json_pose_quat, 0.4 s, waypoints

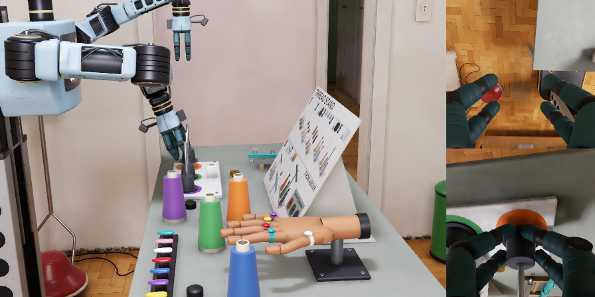R 399 90 55, 35 -5 -94, 12 99 -2, 4, tips 19 -12 127, 19 8 126, -19 23 131, -19 -23 131. L 408 421 310, 0 0 -100, 0 -100 0, 50, tips 19 33 131, 19 -33 131, -19 -33 131, -19 33 131. Base. Camera 443 -1504 510, 5 96 -27, 100 -6 -3
{"right": {"position": [0.399, 0.090, 0.055], "rotation": [0.178, 0.056, 0.982, -0.018], "gripper": 0.004, "thumb": [0.019, -0.012, 0.127], "index": [0.019, 0.008, 0.126], "middle": [-0.019, 0.023, 0.131], "ring": [-0.019, -0.023, 0.131]}, "left": {"position": [0.408, 0.421, 0.310], "rotation": [0.000, -1.000, -0.001, 0.001], "gripper": 0.050, "thumb": [0.019, 0.033, 0.131], "index": [0.019, -0.033, 0.131], "middle": [-0.019, -0.033, 0.131], "ring": [-0.019, 0.033, 0.131]}, "base": [0.000, 0.000, 0.000]}

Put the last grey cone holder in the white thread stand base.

{"right": {"position": [0.399, 0.090, 0.037], "rotation": [0.178, 0.055, 0.982, -0.016], "thumb": [0.019, -0.013, 0.127], "middle": [-0.019, 0.006, 0.125], "ring": [-0.019, -0.005, 0.124]}, "left": {"ring": [-0.019, 0.032, 0.131]}}
